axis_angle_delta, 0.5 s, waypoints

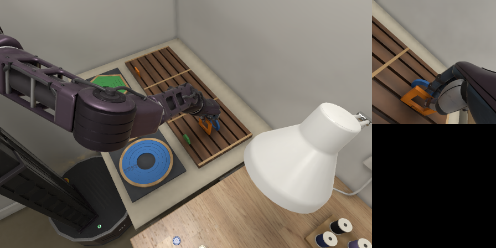R 457 -445 957, 0 0 -100, 96 -26 0, 2, tips 12 31 104, 21 45 106, 5 46 105, -8 33 51, -18 33 46. Base. Camera 78 -711 1567, 42 40 -82, 68 -73 -1

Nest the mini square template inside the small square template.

position: -1.7 2.9 2.9; rotation: -0.06 0.80 0.59 8.2; gripper: 0.0; thumb: 0.1 1.3 -0.5; index: -0.2 -0.7 -0.3; middle: 0.0 -0.5 -0.3; ring: 0.0 0.0 -0.2; little: 0.0 0.1 -0.2
